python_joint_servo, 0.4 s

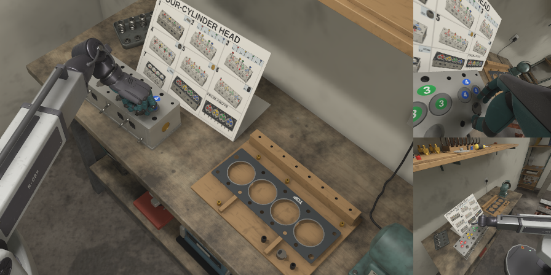R joints -44 87 113 -37 -87 83, 558 344 126, -5 -7 -100, 78 -62 0, 33, tips 14 23 122, 24 71 123, 6 72 123, -9 31 77, -18 32 68. Torso joints 708. Base. Camera 266 -555 1274, 29 51 -81, 87 -50 0
arm.servo_j([-0.774, 1.518, 0.113, -0.654, -1.524, 1.447])
arm.gripper.move(0.033)
arm.move_thumb(0.014, 0.023, 0.122)
arm.move_index(0.024, 0.071, 0.123)
arm.move_middle(0.006, 0.072, 0.123)
arm.move_ring(-0.009, 0.031, 0.077)
arm.move_little(-0.018, 0.032, 0.068)
torso.move(0.708)
base.move(0.000, 0.000, 0.000)

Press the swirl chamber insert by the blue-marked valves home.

arm.servo_j([-0.773, 1.519, 0.113, -0.683, -1.526, 1.446])
arm.gripper.move(0.034)
arm.move_index(0.024, 0.072, 0.123)
arm.move_ring(-0.009, 0.031, 0.078)
arm.move_little(-0.018, 0.033, 0.071)
